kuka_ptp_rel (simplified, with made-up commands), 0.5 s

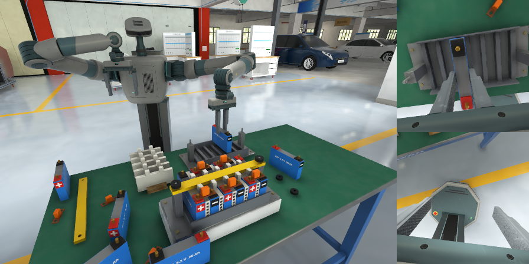R joints 107 20 -72 130 -63 97 -66, 360 -40 298, 0 0 -100, 0 -100 0, 128. L joints 120 72 -123 111 96 -83 60, 515 473 139, 1 1 -100, 41 -91 0, 27. Torso joints 656. Base. Camera 1391 356 538, -91 0 -42, 1 100 -2

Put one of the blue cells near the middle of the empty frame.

L: PTP_REL {A1 -5.49, A2 0.24, A3 1.79, A4 0.07, A5 -2.76, A6 2.70, A7 0.55}
L: GRIP(16.7)
